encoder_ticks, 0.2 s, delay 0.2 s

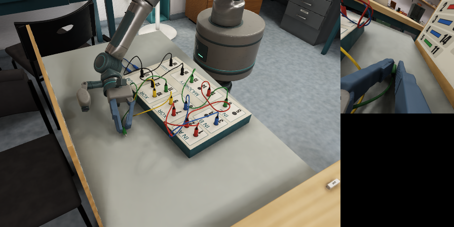R joints -21 70 66 93 58 41, 684 480 786, 6 93 -36, 99 -3 10, 10. Torso joints 94. Base. Camera 759 1055 1402, -28 -66 -70, -93 36 3
1805,2844,2803,3103,2705,2514,10,94,0,0,2048

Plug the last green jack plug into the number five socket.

1805,2804,2824,3090,2704,2536,0,94,0,0,2048
